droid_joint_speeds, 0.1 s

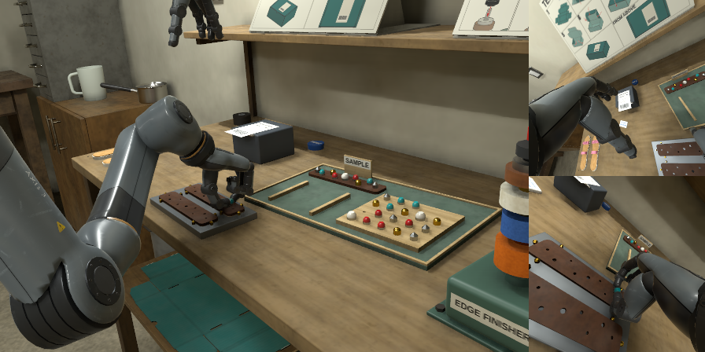R joints 4 24 -26 115 -7 -82 52, 537 -212 20, 5 -2 -100, 95 -32 6, 1, tips 17 33 107, 25 56 109, 6 45 63, -14 43 57. L joints 103 30 -70 68 -109 82 -120, 618 -93 324, 0 0 -100, -100 0 0, 96, tips 17 13 122, 29 -106 123, 6 -107 125, -18 -107 121. Torso joints 649. Camera -114 -773 392, 75 56 -35, 57 -82 -8

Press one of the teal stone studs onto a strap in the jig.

[0.01, -0.01, -0.01, -0.02, 0.00, 0.00, 0.01, 1.00, 0.000, 0.000, 0.000, 0.000, 0.000, 0.000, 0.000, 0.000, 0.000, 0.000, 0.000, 0.000, 0.00, 0.00, 0.00, -0.01, 0.00, 0.00, -0.01, 0.00, 0.000, 0.000, 0.000, 0.000, 0.000, 0.000, 0.000, 0.000, 0.000, 0.000, 0.000, 0.000, -0.001]
